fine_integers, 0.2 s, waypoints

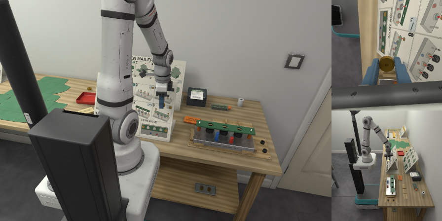R 369 -80 201, 0 0 -100, 99 15 0, 29. Base. Camera -433 -248 734, 81 15 -57, 20 -98 3
36929,-8012,20086,-20429,-23794,-8,2865,0,0,0

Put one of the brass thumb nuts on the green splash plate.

38527,-18067,18387,-16273,-26847,66,0,13,-2,2
